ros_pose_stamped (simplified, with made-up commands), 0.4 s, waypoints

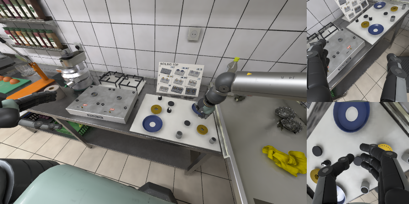R 615 -156 966, 38 -3 -93, -57 -80 -21, 12, tips 0 -17 144, 23 13 146, 0 13 146, -23 13 146. L 279 478 1159, 73 -46 -51, -65 -70 -30, 126, tips 0 76 145, 23 -74 147, 0 -74 147, -23 -74 147. Base. Head 16 45. Camera 131 23 1474, 68 19 -71, 27 -96 0
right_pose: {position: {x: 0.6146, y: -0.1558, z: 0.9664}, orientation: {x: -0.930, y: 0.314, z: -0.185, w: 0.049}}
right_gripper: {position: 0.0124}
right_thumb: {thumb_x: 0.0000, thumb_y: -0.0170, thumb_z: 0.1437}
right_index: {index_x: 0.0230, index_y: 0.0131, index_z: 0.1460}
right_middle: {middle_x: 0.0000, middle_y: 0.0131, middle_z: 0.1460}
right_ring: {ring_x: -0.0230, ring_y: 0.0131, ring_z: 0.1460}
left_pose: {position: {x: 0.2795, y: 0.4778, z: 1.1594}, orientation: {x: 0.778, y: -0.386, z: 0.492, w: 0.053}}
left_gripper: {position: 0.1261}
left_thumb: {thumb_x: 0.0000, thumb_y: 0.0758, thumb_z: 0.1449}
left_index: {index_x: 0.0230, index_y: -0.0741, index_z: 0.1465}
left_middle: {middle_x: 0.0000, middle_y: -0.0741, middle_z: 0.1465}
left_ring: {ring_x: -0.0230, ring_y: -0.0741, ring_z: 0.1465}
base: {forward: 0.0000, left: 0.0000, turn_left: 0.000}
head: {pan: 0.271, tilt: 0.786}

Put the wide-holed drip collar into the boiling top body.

right_pose: {position: {x: 0.6410, y: -0.1805, z: 0.9370}, orientation: {x: -0.845, y: 0.511, z: -0.142, w: 0.075}}
right_gripper: {position: 0.0142}
right_thumb: {thumb_x: 0.0000, thumb_y: -0.0170, thumb_z: 0.1453}
right_index: {index_x: 0.0230, index_y: 0.0141, index_z: 0.1460}
right_middle: {middle_x: 0.0000, middle_y: 0.0141, middle_z: 0.1460}
right_ring: {ring_x: -0.0230, ring_y: 0.0141, ring_z: 0.1460}
left_pose: {position: {x: 0.2795, y: 0.4779, z: 1.1593}, orientation: {x: 0.778, y: -0.386, z: 0.492, w: 0.052}}
